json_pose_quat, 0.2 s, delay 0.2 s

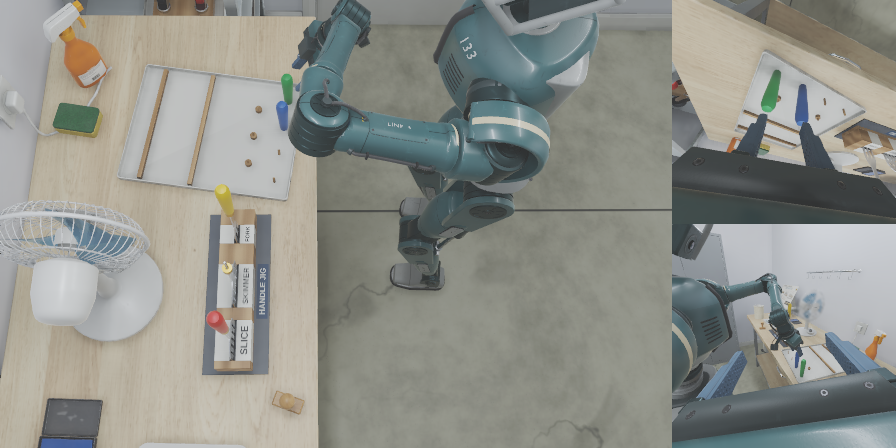R 275 -287 1283, 28 96 -7, 93 -25 27, 110. L 433 15 1058, 46 15 -87, -32 95 -1, 46. Base. Camera 267 732 2235, 3 -32 -95, -99 -17 3
{"right": {"position": [0.275, -0.287, 1.283], "rotation": [0.334, -0.520, -0.515, -0.595], "gripper": 0.110}, "left": {"position": [0.433, 0.015, 1.058], "rotation": [0.248, -0.160, 0.955, 0.034], "gripper": 0.046}, "base": [0.000, 0.000, 0.000]}

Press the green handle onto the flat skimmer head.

{"right": {"position": [0.275, -0.286, 1.283]}, "left": {"position": [0.438, -0.013, 1.031], "rotation": [0.259, -0.134, 0.956, 0.030]}}
